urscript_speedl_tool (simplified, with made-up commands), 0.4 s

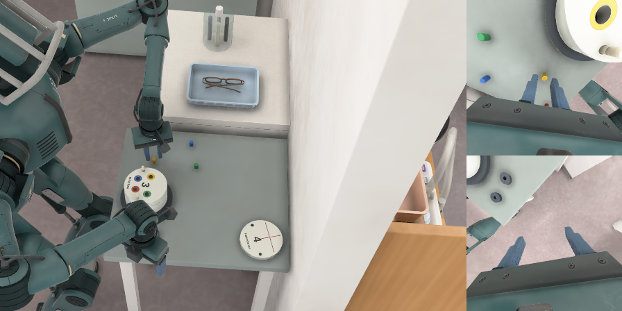R -122 1378 691, 1 100 0, 85 -1 -53, 80. L -138 1488 1097, 1 100 0, -96 1 -29, 26. Base. Camera 2347, 5 80 60, 100 -7 0

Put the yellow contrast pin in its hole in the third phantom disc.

right: speedl(in_tool([0.000, 0.000, 0.000, 0.00, 0.00, 0.00]), a=5)
right: rq_move(69)
left: speedl(in_tool([0.001, 0.001, 0.037, 0.00, 0.00, 0.00]), a=5)
left: rq_move(234)
set_base([0.000, 0.000, 0.000])
